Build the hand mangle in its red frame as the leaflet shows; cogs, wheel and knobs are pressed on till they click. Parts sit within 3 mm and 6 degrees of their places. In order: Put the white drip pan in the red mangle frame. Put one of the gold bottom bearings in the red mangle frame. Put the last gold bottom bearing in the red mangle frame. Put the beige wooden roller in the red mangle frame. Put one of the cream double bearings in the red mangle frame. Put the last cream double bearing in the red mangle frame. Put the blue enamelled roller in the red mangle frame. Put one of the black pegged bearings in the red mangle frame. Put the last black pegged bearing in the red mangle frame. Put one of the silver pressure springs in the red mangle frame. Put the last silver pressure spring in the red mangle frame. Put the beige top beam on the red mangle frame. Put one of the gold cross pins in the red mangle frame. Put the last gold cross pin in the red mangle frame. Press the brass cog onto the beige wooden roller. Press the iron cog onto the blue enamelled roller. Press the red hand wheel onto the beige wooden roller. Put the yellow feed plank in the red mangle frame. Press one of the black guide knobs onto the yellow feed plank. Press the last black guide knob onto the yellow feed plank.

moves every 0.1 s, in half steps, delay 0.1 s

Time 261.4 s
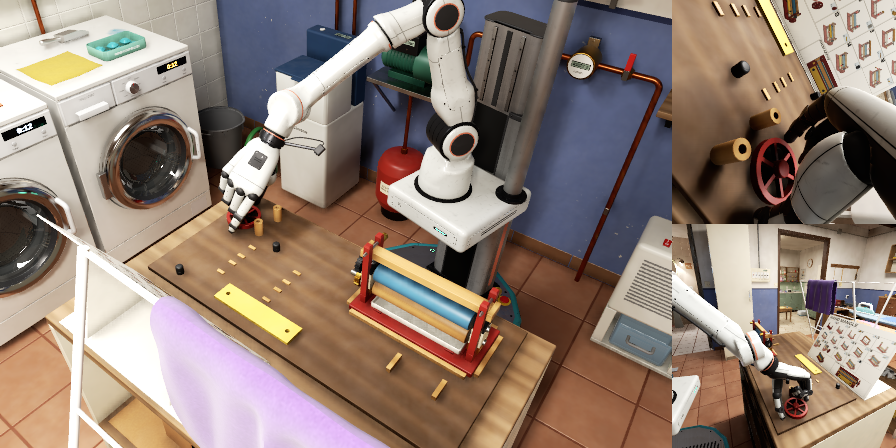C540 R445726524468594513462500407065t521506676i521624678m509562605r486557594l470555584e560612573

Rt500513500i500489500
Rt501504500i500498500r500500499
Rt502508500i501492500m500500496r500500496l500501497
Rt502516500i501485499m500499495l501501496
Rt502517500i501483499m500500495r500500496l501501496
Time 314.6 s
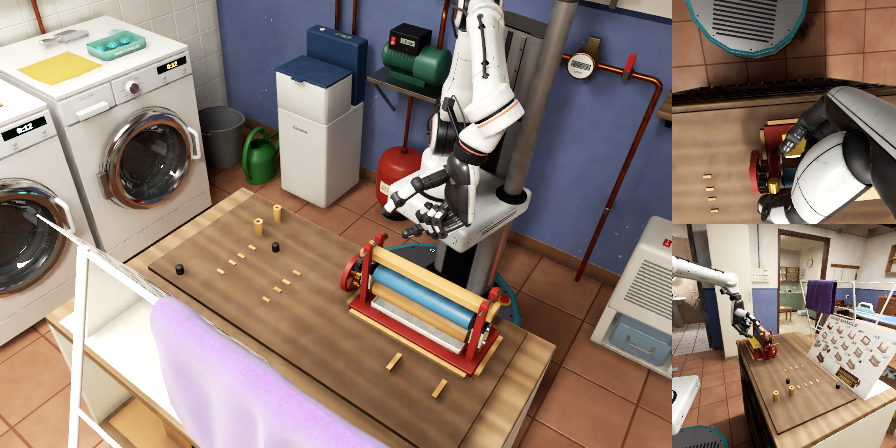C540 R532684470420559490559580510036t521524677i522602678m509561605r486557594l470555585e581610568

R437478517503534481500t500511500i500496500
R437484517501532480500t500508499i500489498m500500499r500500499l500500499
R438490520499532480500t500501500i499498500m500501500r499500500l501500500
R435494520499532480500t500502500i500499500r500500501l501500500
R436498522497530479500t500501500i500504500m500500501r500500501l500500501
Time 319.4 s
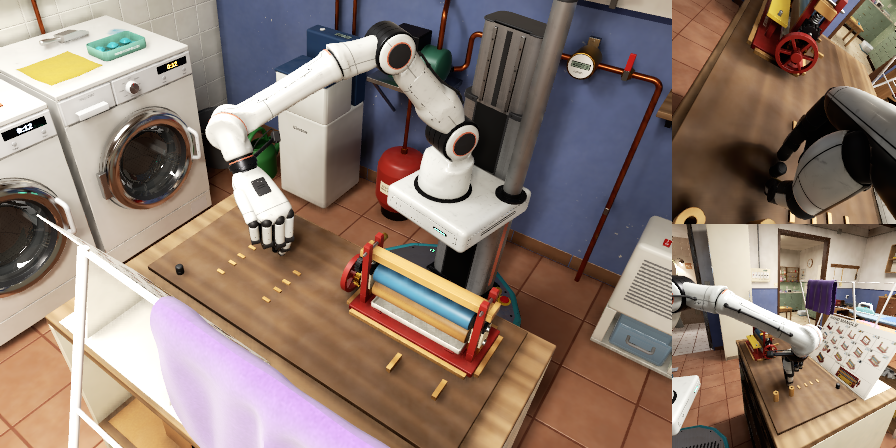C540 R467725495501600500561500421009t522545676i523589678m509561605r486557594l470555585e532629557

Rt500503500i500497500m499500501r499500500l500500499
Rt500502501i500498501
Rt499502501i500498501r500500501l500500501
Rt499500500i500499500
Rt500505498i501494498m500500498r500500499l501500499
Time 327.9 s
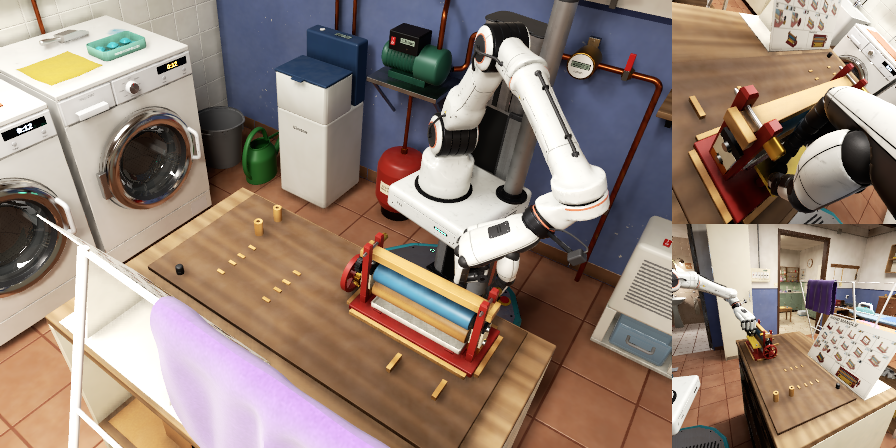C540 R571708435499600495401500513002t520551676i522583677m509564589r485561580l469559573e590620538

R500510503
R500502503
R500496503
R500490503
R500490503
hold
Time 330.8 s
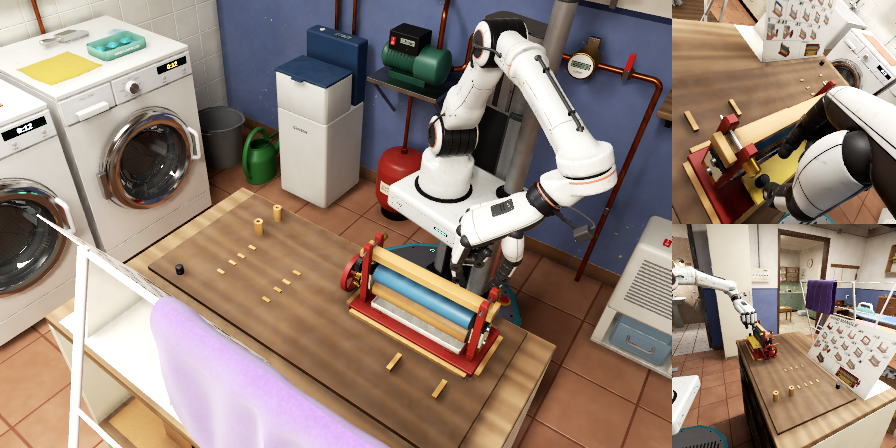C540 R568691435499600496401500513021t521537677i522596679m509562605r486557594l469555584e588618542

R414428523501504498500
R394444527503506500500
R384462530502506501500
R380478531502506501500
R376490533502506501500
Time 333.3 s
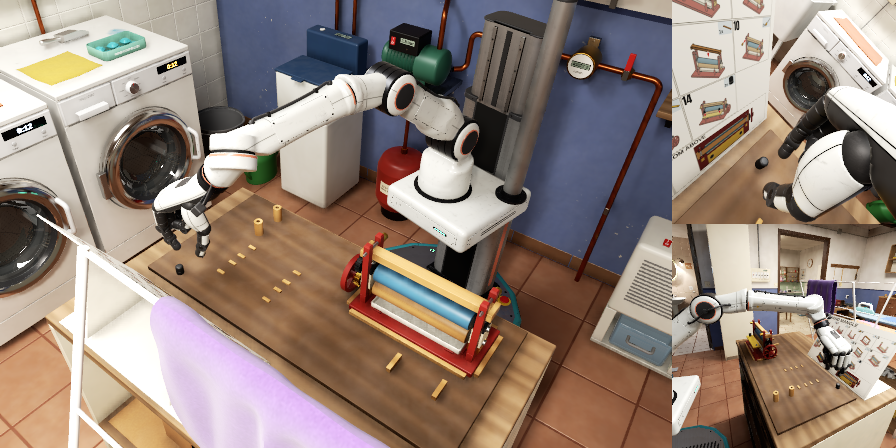C540 R417711474501600501407501538021t521537677i522596679m509562605r486557594l469555584e528647533

hold
R498502499
hold
R502500501499500502500
hold
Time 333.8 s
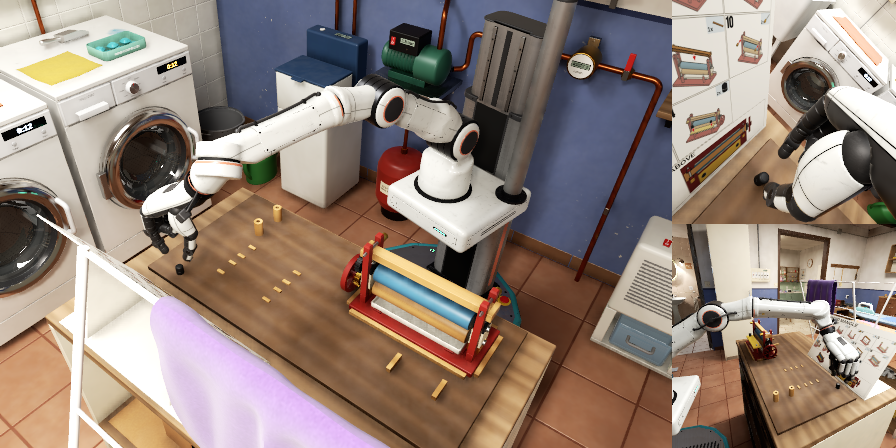C540 R413714475500600501408500538021t521537677i522596679m509562605r486557594l469555584e526649532

hold
R503518500t500504499i500496499l501500500
R506538500t501507498i501492498m500500498r500500498l501500499
R506540500t500502499i500497499m500500501r500499500l501500500
R502528501t500504499i500496499m500500499r500500498l500500499
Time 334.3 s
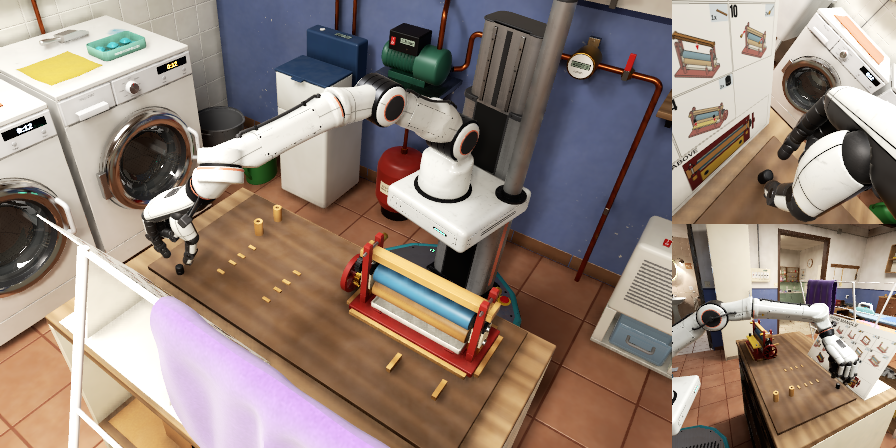C540 R414720474500600500408500538014t522542676i522591677m509562604r486557593l470555584e526649532

R502522501t500507499i500494499m500500495r500500496l501500496
R502522501t501508498i501492498m500500495l501501496
R502514501t501506499i501494499m500500495r500500496l501501496
Rt500492502i499508502m499499505r500500503l500500503
Rt499490503i498510503m499498505r500500503l499500504
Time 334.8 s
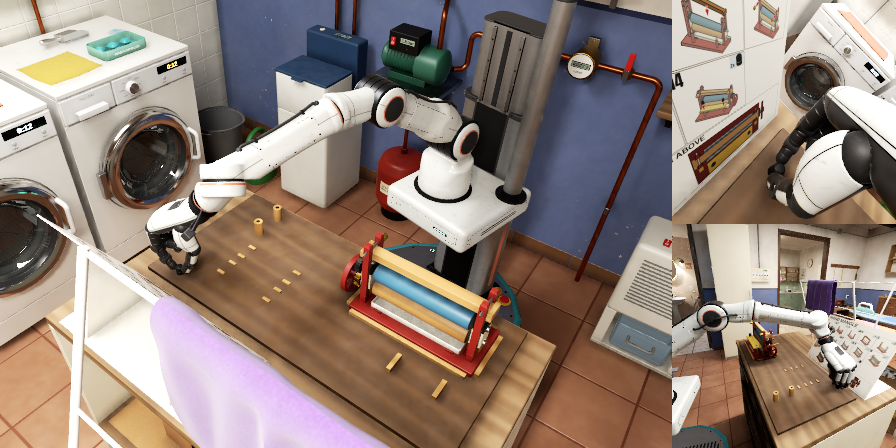C540 R414725474500600500408500538004t522548674i523585676m509562598r486557588l470556579e526650532

Rm500499505r500500503
Rt499498500i499502500m500501502r500500502l501500502
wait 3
Ri500499500
hold
hold
Rt500505500i500495500
R503498503t500510500
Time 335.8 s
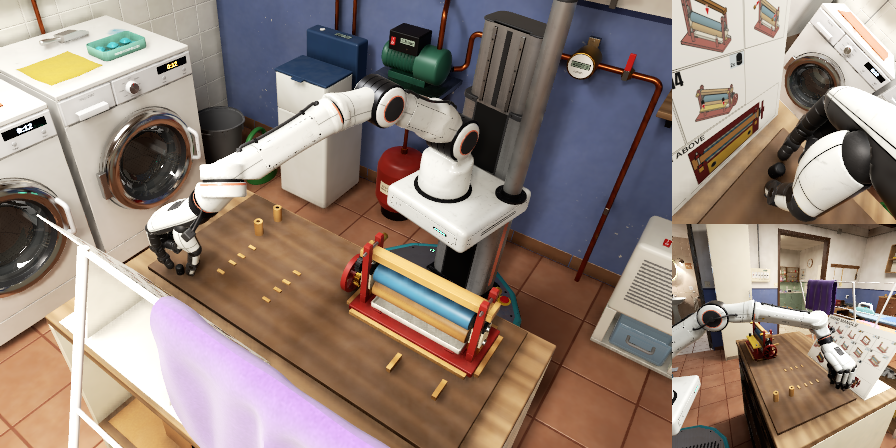C540 R414725474500600500408500538015t521541676i522592678m509562605r486557593l470556584e526650532

Ri500495500
Rt500503500i501495500m499500500
Rt501498500i501499500
Rt501503499i501495498m499500499r500500499l500500499
Rt500501500i499497500m501500500r500500501l500500501
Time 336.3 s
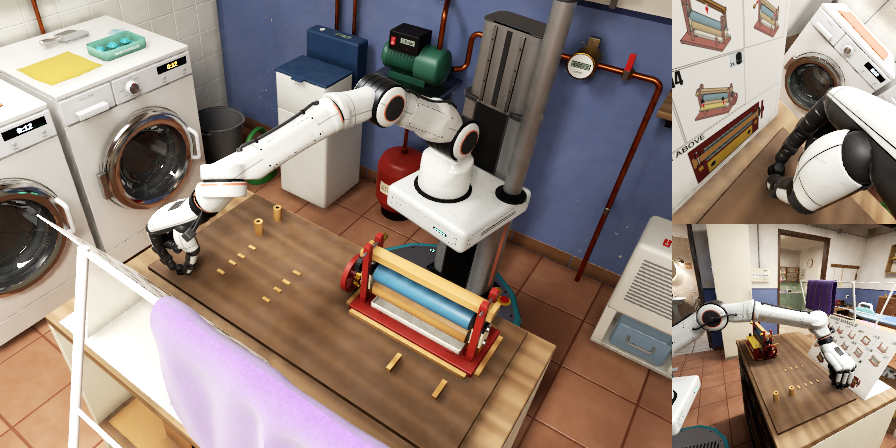C540 R414725474500600500408500538004t522548676i523585678m508562605r486557593l470556584e526649532

Ri499499500r499500500
Rt500503499i500495499m500500498r500501498l500500498
Rt501508498i502492497m500499495r500500496l501500496
Rr500500496l501501496
Rt500509498i501492498m500500495r500500496l501501496
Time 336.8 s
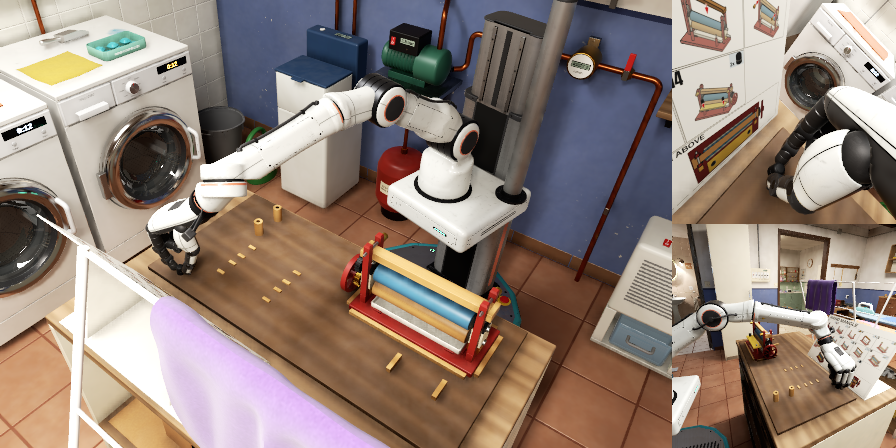C540 R414725474500600500408500538002t522549676i523583677m509561601r486557590l470556581e526649532

Rm500500495r500500496l501501497
Rm500500496r500501496l500501497
Rm500500496r500501496l500501497
R504482501m500500496r500501496l500501497
R508458499500502500500m500500496r500501496l500501497
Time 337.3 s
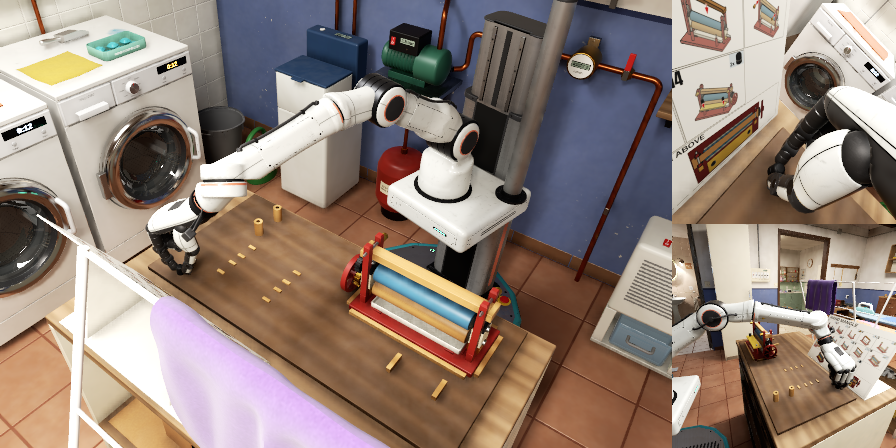C540 R414724474500600500408500538002t521550676i523583678m509562594r486558584l470558576e527649532

R528434498500504500500m500501496l500501497
R558422494500508500500r499502498
R583418493500510500500
R602422493500512500500m500502498r499502498
R613428492501514498500
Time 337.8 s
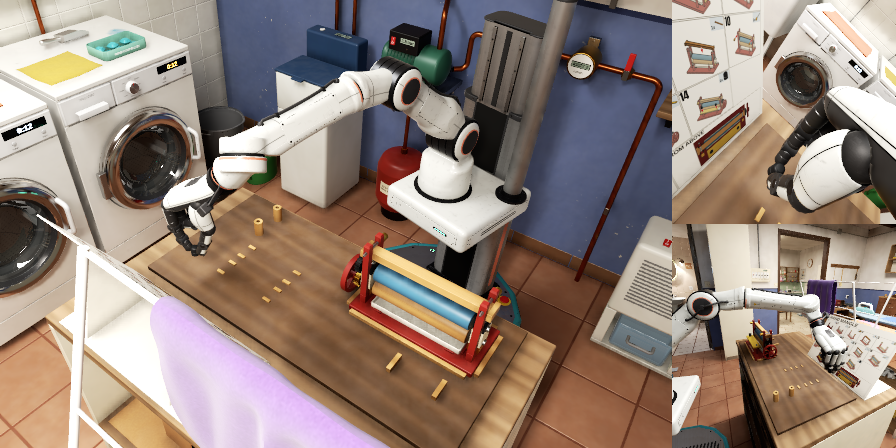C540 R431704472499600499411499545002t521550676i523583678m509563590r486560580l469559573e538636535

R617432490503514497500
R618436489503514497500
R620440490503514497500
R621444491503514497500
R623448490503514497500
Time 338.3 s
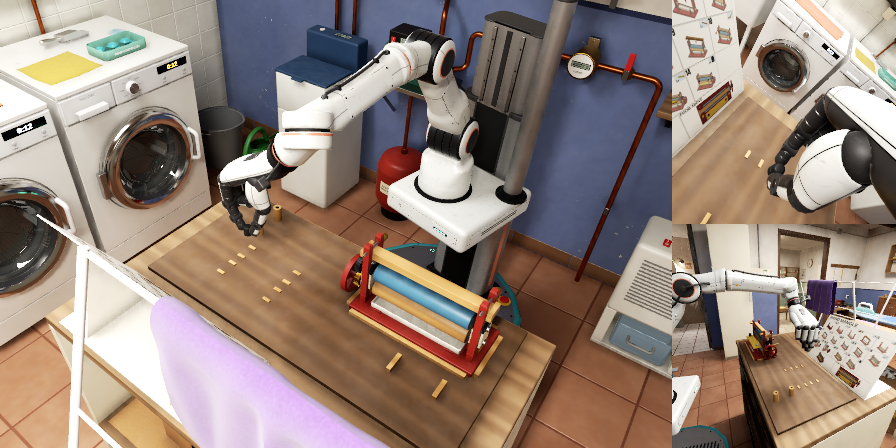C540 R462687469498600499417499556003t521550676i523583678m509565589r485561580l469559573e555624539

R623452490501516496500
R625456490502516494500
R625462490504514495500
R627468488503514497500
R628476489501516496500
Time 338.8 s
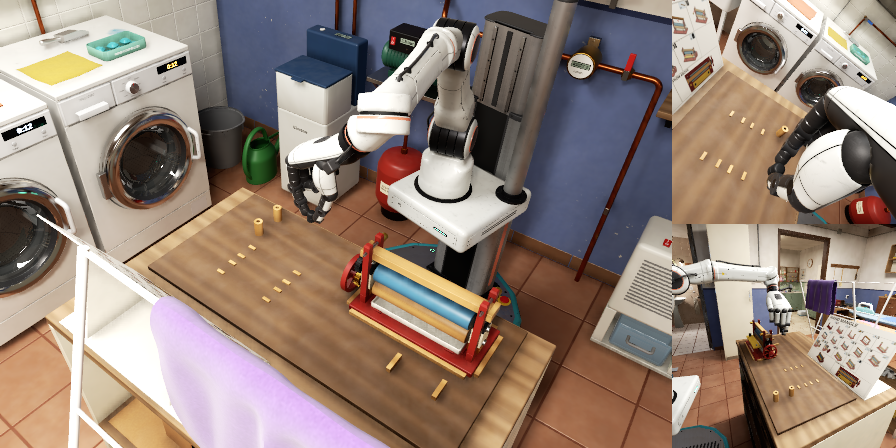C540 R496676465498600499426499567003t521550676i523583678m509565589r485561580l469559573e567619542

R633484491501516496500
R630498491503516497500
R625516490504516495500
R607538490502514494500
R583556493501510496500
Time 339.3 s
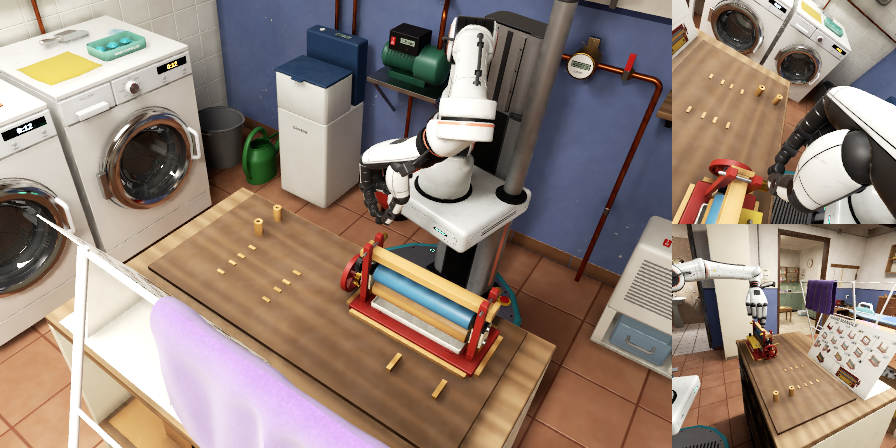C540 R529678461498600500436499577003t521550676i523583678m509565589r485561580l469559572e576618541

R555574497501506496500
R531586501500504497500
R514586502
R506574502
R502550504
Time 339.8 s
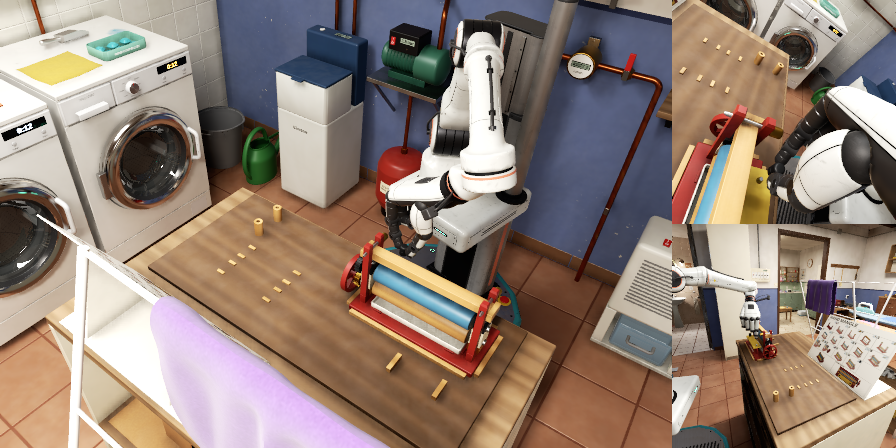C540 R537699461499600500439499579003t521550676i523583678m509565589r485561580l469559572e578619539

R500522503
hold
hold
hold
hold
hold
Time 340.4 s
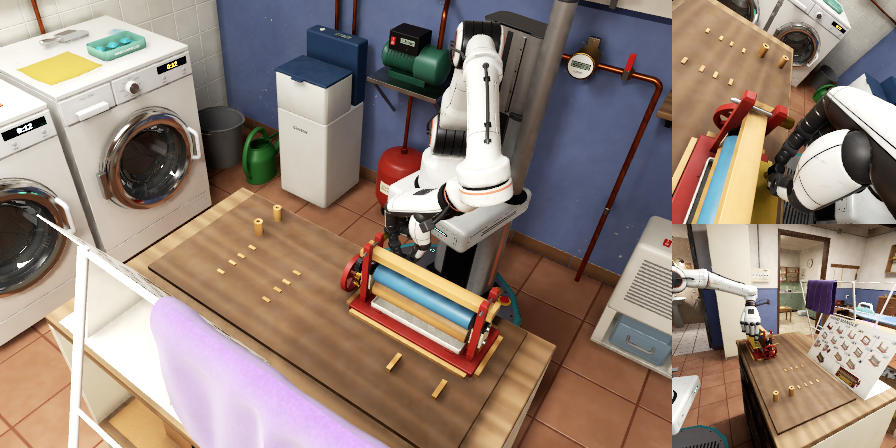C540 R538702461499600500439500579003t521550676i523583678m509565589r485561580l469559572e578619539

hold
R498502506494500500500
R498508509489500501500
R499506507490500502500
R500502503
R502500501
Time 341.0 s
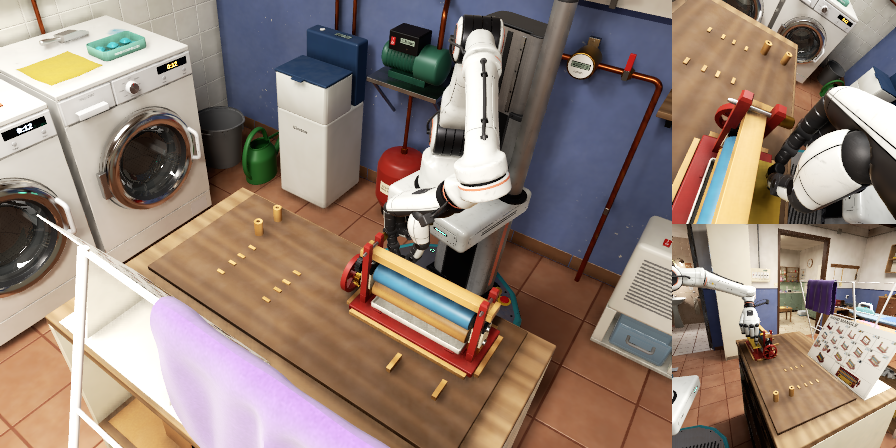C540 R537704461498600494439504579003t521550676i523583678m509565589r485561580l469559572e578618542

hold
hold
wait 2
R500502503
R500506503
R500508503
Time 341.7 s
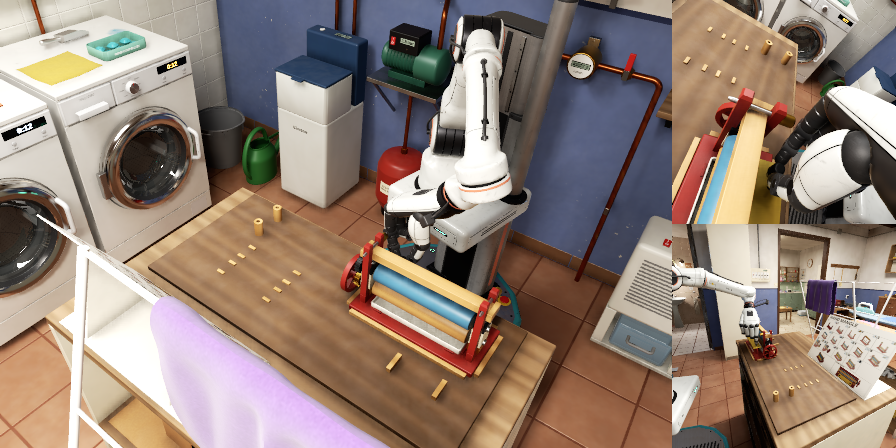C540 R537705461498600494439503579003t521550676i523583678m509565589r485561580l469559572e578618542

R499506502
R499504502
hold
hold
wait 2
R500502503t501513496i502486495m500499501r500500501
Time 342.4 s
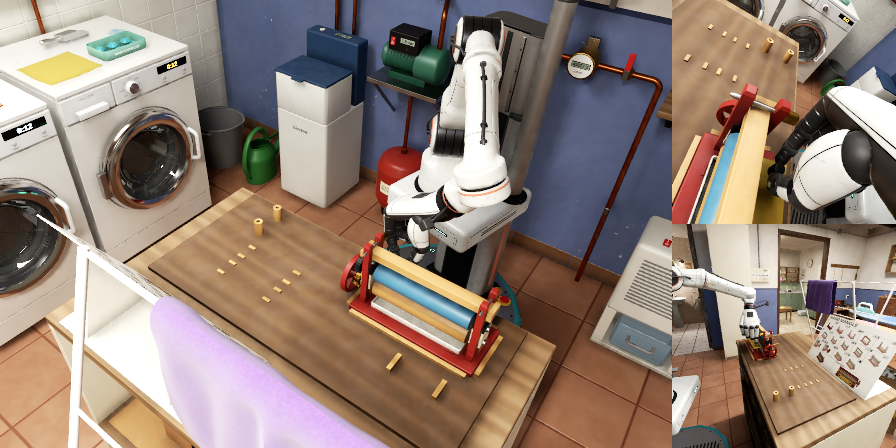C540 R537706461498600494439503579003t521550676i523583678m509565589r485561580l469559572e578618542

R500508503t502519493i503480492
R500512503t502520493r500501500
R500512503t502521493i504479493r500501499
R500516503i503480493
R500520503500500500500m500500499
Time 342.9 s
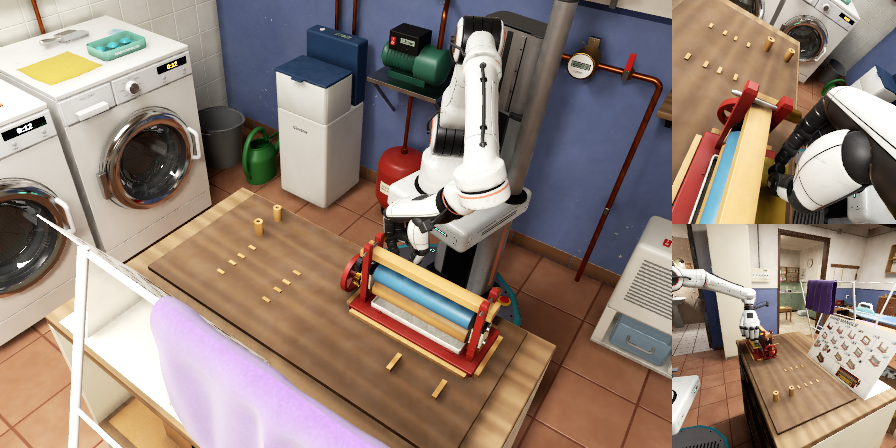C540 R537708461498600494439504579002t521550676i523582677m509564590r486561580l469559573e578618541

hold
hold
R500510503
R500504503
R500496503
R500492503
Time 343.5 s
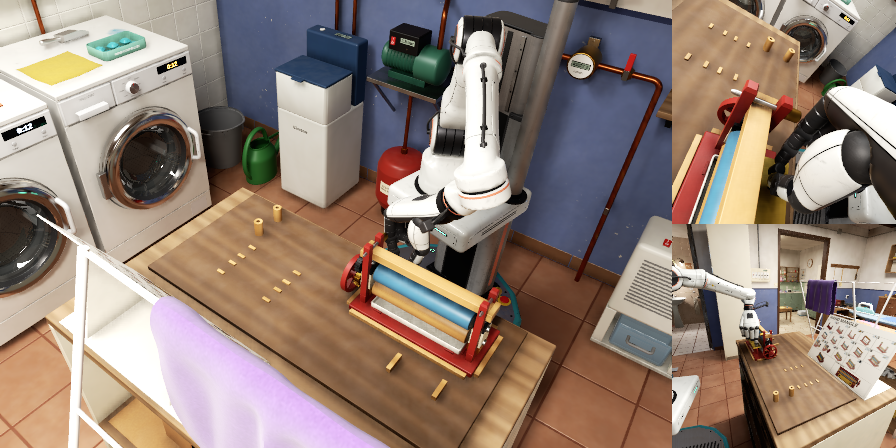C540 R537707461498600494439503579002t521550676i523582677m510564589r486561580l469559573e578618541

R500492503
R500492503
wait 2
Rt501511497i502490497
R500492503t500499500i500499500
Ri500501500
Rt500499500i500501500
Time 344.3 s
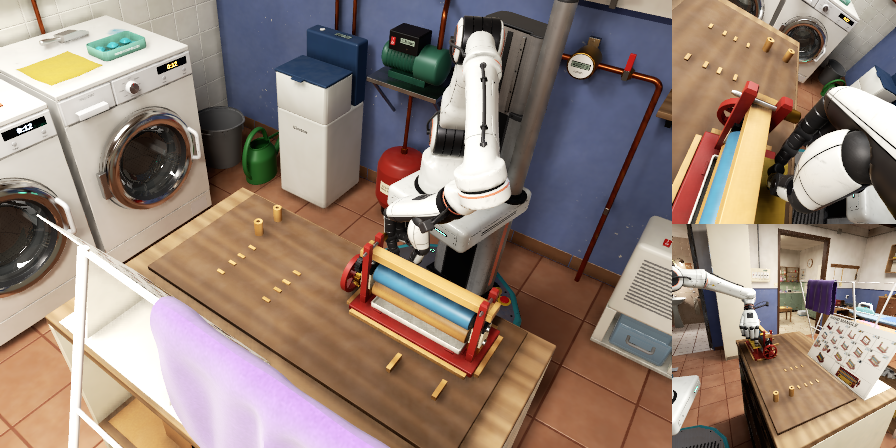C540 R537707461498600494439503579004t521548676i523583678m510564589r486561580l469559573e578618542

Rt500499500i499502500
Rt500498500i499502500
Rt500491500i499509500m500499506r500497504l501498503
Rt500486500i499514500r500496505l501496505
Rt501483500i500517500m499499511r500498509l501498507
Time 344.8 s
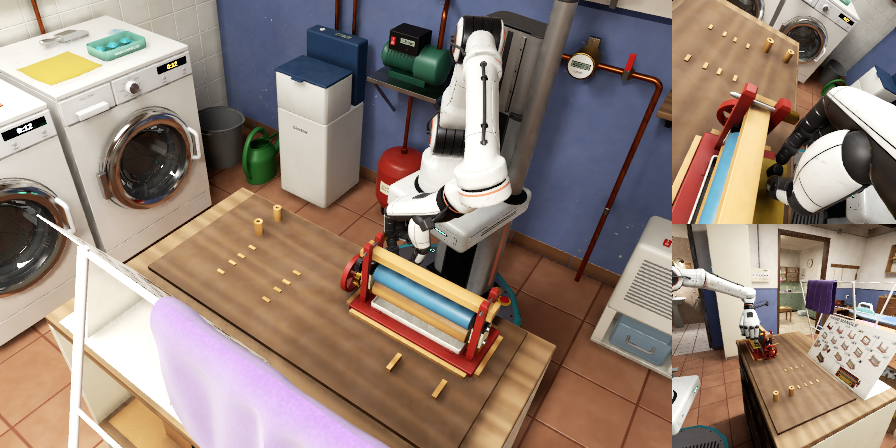C540 R537706461498600494439503579014t521542676i522590678m510563592r486559582l469558574e578618542

Rt501483500i500517500r500499506l500499505
Rt501488500i500513500m500501505r500498504
Rt500493500m500500505r500500503l500500502
Rr500500503l501500502
Rl501500502
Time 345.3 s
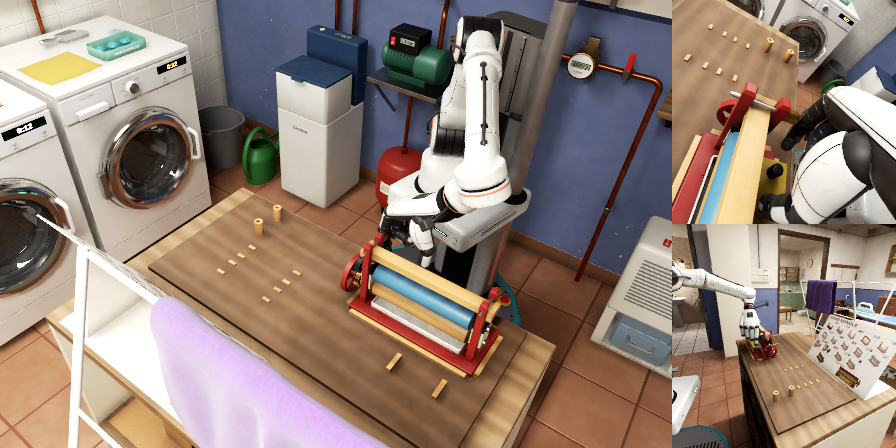C540 R537706461498600494439503579044t522521676i521612678m509562604r486557591l469556581e578618542

Rr500500502l501500502
Rl500500502
hold
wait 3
R500484503
R499464504
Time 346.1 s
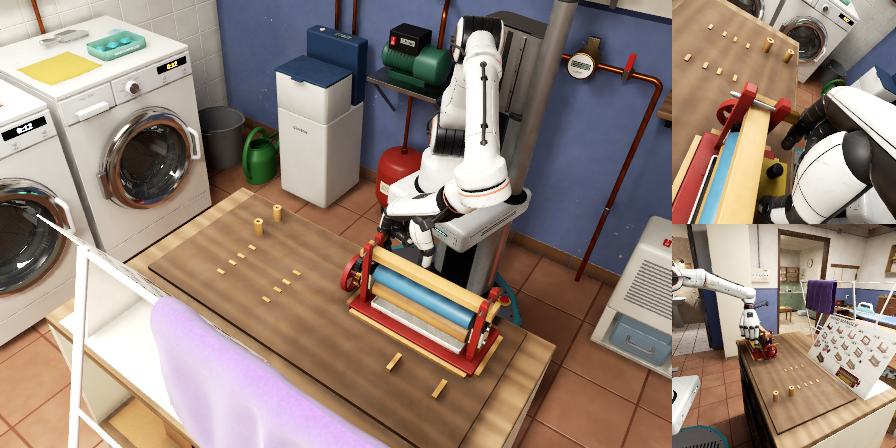C540 R537705461498600494439503579045t521521676i521612678m509562605r486557594l469556584e578618542

R491448513500488500500
R481442528503472500500
R470442540503460500500
R468448546503454500500
R465454549503450500500
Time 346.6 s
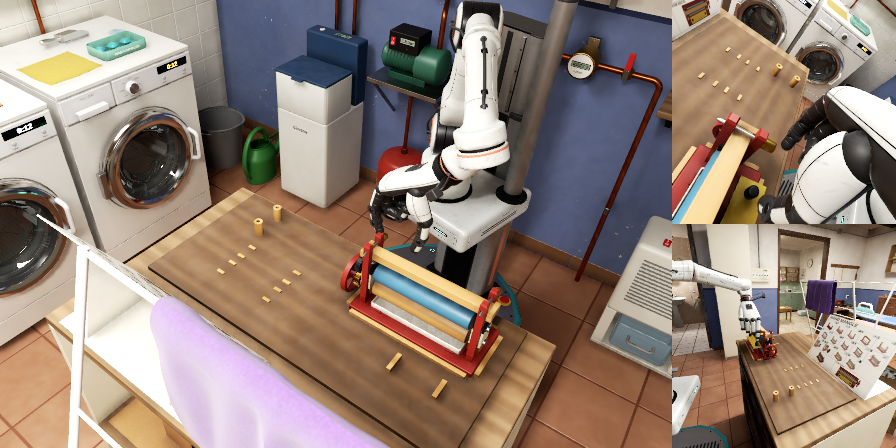C540 R532691469500600496419503559045t521521676i521612678m509562605r486557594l469556584e579612557

R465458549503450503500
R465462549503450503500
R465468549503450503500
R464472551503450503500
R467476551502450504500
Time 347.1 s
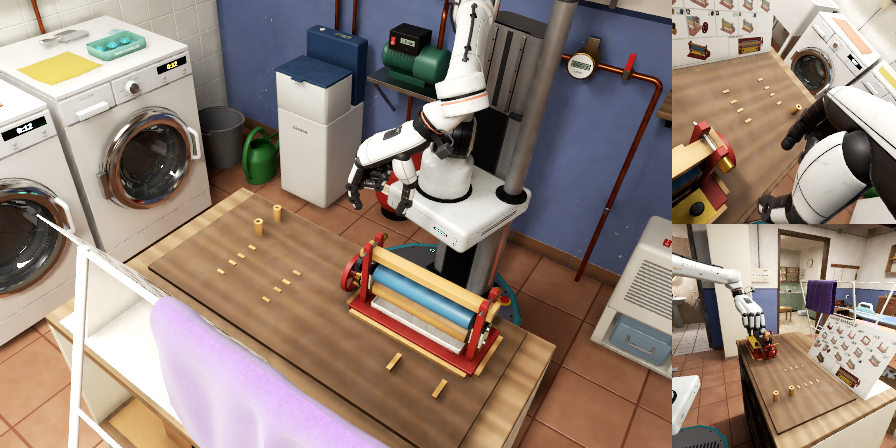C540 R522682482501600499401502515045t521521676i521612678m509562605r486557594l469556584e584609581

R470482543500456503500
R476488537500464503500
R483494525500478503500
R494498510499492502500
hold
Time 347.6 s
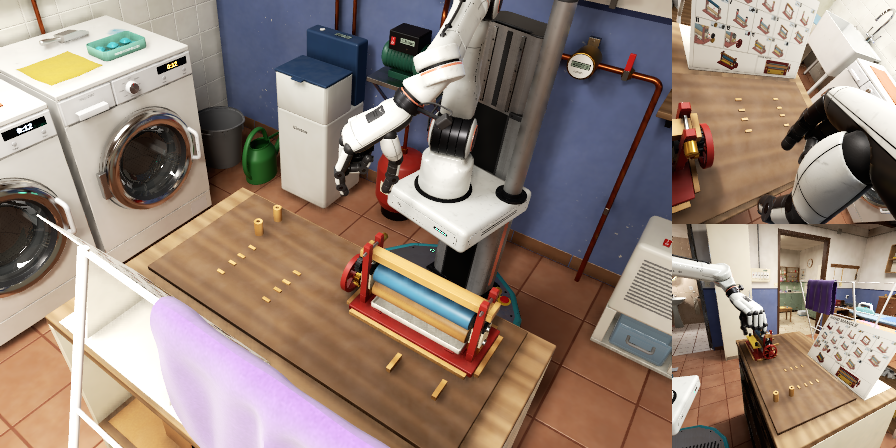C540 R517679489500600500401500487045t521521676i521612678m509562605r486557594l469556584e589610594

hold
hold
R499498502
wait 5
R499502502
hold
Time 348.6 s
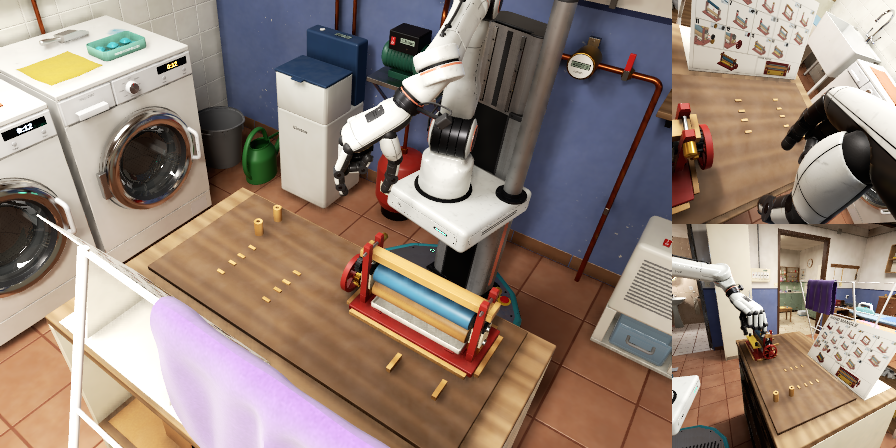C540 R517679489500600500401500487045t521521676i521612678m509562605r486557594l469556584e589610594

hold
hold
hold
hold
hold
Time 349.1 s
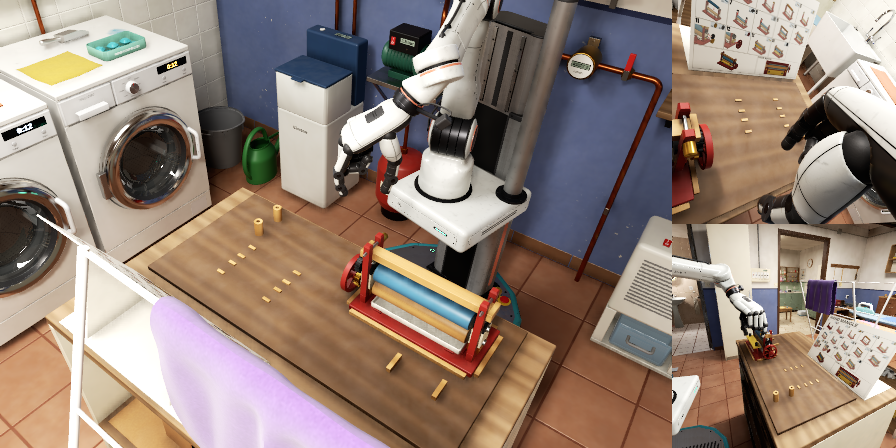C540 R517680489500600500401500487045t521521676i521612678m509562605r486557594l469556584e589610594

hold
hold
hold
hold
hold
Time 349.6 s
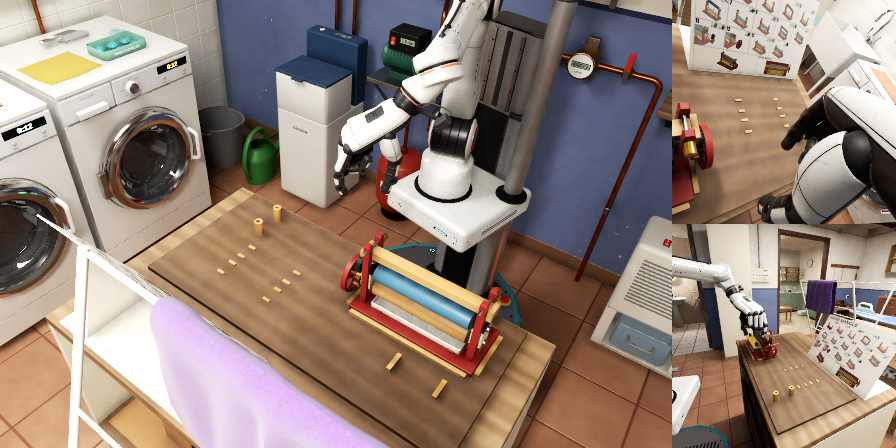C540 R517680489500600500401500487045t521521676i521612678m509562605r486557594l469556584e589610594

done
